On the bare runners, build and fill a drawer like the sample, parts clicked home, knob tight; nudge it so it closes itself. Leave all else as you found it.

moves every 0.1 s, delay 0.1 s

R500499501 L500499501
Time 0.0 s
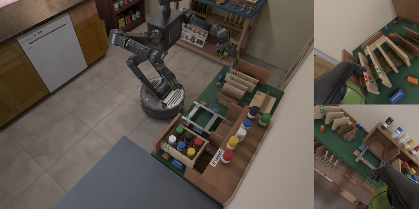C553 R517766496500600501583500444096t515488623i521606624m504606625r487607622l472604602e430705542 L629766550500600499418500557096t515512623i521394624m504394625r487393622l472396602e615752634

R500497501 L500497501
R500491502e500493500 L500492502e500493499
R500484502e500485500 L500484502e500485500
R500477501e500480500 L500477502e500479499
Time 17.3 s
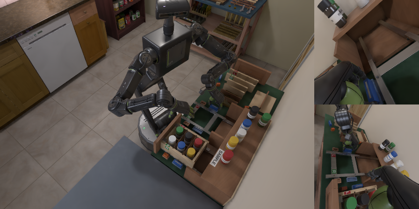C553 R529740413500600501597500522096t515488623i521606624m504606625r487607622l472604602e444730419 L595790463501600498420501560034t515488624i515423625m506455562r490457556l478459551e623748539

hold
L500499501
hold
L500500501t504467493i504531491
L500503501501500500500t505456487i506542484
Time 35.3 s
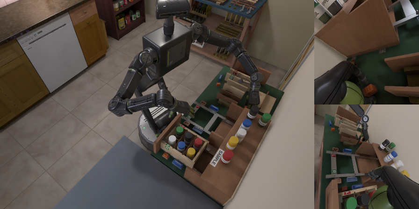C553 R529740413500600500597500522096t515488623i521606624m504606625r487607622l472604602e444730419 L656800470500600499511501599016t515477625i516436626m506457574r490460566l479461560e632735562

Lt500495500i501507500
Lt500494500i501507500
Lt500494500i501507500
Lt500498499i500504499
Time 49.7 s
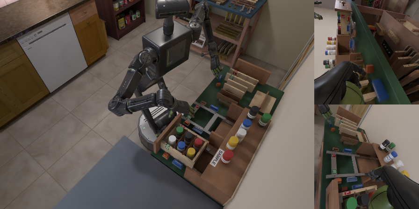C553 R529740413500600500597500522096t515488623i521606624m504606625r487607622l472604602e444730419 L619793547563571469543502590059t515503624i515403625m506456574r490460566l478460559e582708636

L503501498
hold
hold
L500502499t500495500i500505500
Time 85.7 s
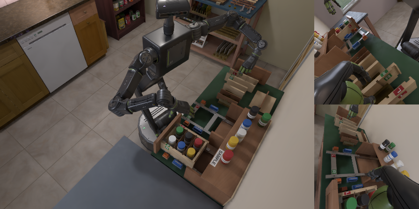C553 R530740413500600500597500522096t515488623i521606624m504606625r487607622l472604602e444730419 L658773533499600501566499575032t515477624i524430625m506429625r490460566l479461560e627707600

L517508512500490499500
L506513505
L500510501
L498503500
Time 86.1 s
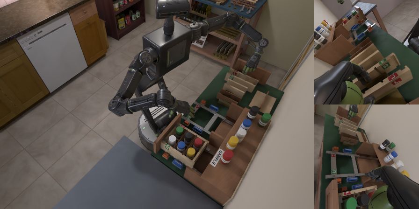C553 R530740413500600500597500522096t515488623i521606624m504606625r487607622l472604602e444730419 L663777537500600501559499581032t515477624i524430625m506429625r490460566l479461560e627708600

L498499500
hold
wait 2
L498498500
L498498499
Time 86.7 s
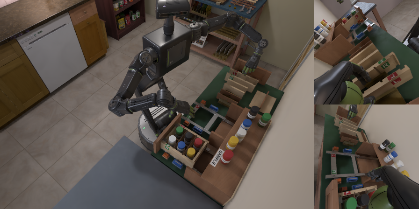C553 R530740413500600500597500522096t515488623i521606624m504606625r487607622l472604602e444730419 L663777537500600501559499580032t515477624i524430625m506429625r490460566l479461560e627708600

hold
hold
hold
L498504500
L498509500499500501500
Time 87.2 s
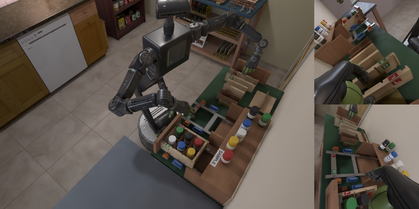C553 R530740413500600500597500522096t515488623i521606624m504606625r487607622l472604602e444730419 L663777536500600501559499580032t515477624i524430625m506429625r490460566l479461560e627708600

L498514500498501501500
L498517500
L498515500
L499510500
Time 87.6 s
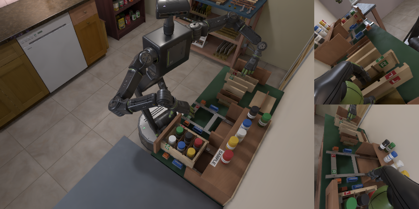C553 R530740413500600500597500522096t515488623i521606624m504606625r487607622l472604602e444730419 L662784536499600500560501580032t515477624i524430625m506429625r490460566l479461560e628709598

L499505500
hold
hold
hold
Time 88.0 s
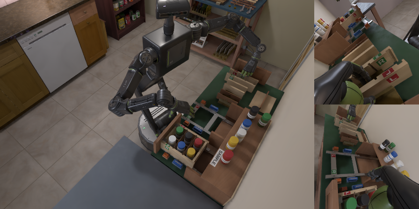C553 R530740413500600500597500522096t515488623i521606624m504606625r487607622l472604602e444730419 L662786536499600500560501580032t515477624i524430625m506429625r490460566l479461560e628709598

Lt502485500i498508500m498509501
Lt504475497i497517495m498511500
Lt504475496i498517495m498512499
Lt503481495i498517493m500514496
Lt504472489i499517493m500514495
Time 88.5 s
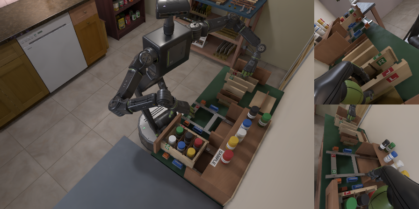C553 R530740413500600500597500522096t515488623i521606624m504606625r487607622l472604602e444730419 L663787536499600500560501580010t517463625i522439624m504438626r490460566l479461560e628709598

Lt505464483m501515493
Lt504463482i499516492m501516491
Lm502517491
Li497517492
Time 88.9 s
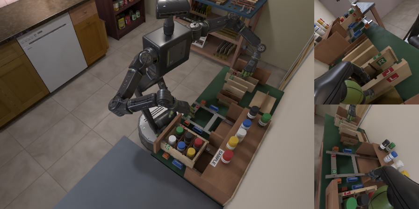C553 R530740413500600500597500522096t515488623i521606624m504606625r487607622l472604602e444730419 L663786536499600500560501580008t517463625i523440624m503440626r490460566l479461560e628709598

hold
hold
L499491500e500496502
L499482500e498495505
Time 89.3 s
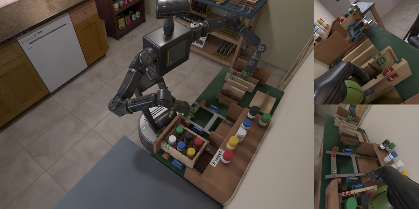C553 R530740413500600500597500522096t515488623i521606624m504606625r487607622l472604602e444730419 L663786536499600500560501580008t517463625i521440623m506440626r490460566l479461560e628709598

L498472500e496495508
L497464500e494496509
L492460496e493496510
L484462493e493497510
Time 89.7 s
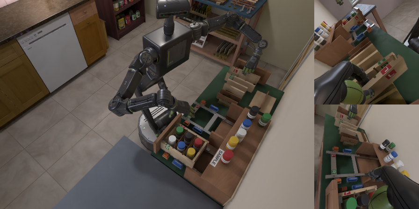C553 R530740413500600500597500522096t515488623i521606624m504606625r487607622l472604602e444730419 L662774536499600499560501580007t520463625i521439623m506442625r490460566l479461560e626707602

L472468487501501500500
L463474482501502500500
L457480479501502500500
L455483478501502499500
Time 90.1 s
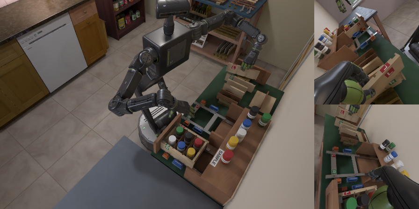C553 R530740413500600500597500522096t515488623i521606624m504606625r487607622l472604602e444730419 L650762530499600501562500579007t520463625i521439623m506442625r490460566l479461560e623707606

L454484477
L454485476501502500500
L455487475
L455489472501502500500
